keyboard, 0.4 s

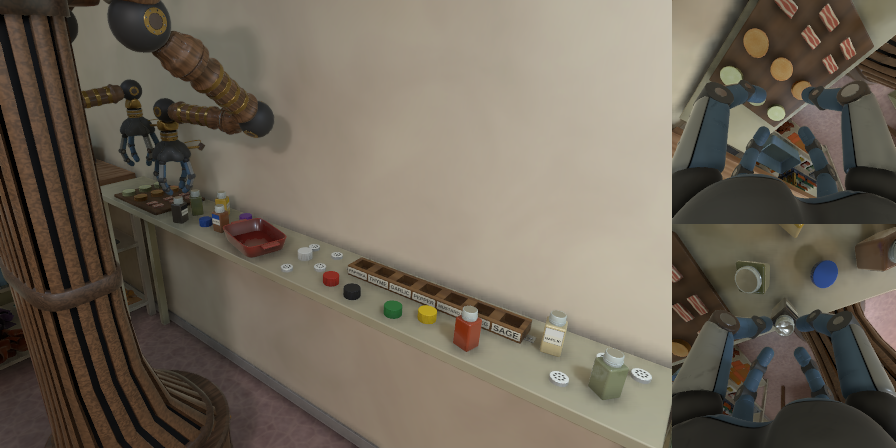R -592 534 1620, 0 100 0, -28 0 -96, 53, tips 0 -36 179, 37 0 179, 0 37 179, -37 0 179. L -809 496 1874, 1 100 0, 77 0 -64, 75, tips 0 47 179, 47 0 179, 0 -47 179, -47 0 179. Base. Camera 1531, 0 39 92, 100 -1 0

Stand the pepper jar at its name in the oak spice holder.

R> d3 f30 x17 thumb 0 8 0 index -7 0 0 middle 0 -7 0 ring 7 0 0
